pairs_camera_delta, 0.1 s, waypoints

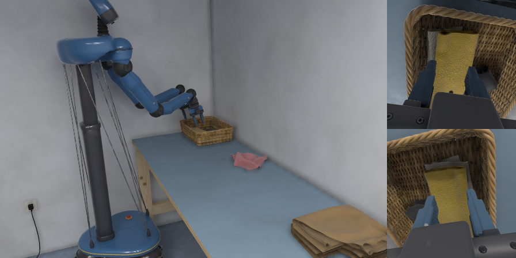R 44 -43 2453, 28 90 34, -90 37 -23, 45. L -39 -102 2676, 28 90 34, 90 -37 23, 45. Base. Camera 788, -5 -96 -28

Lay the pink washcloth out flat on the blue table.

R: position x=+5 y=+3 z=-17 rotation rx=-0.1 ry=-0.2 rz=+0.4 | L: position x=-9 y=-2 z=-9 rotation rx=-0.1 ry=+0.0 rz=+0.4 | base forward=+0 left=+0 turn_left=+0.0
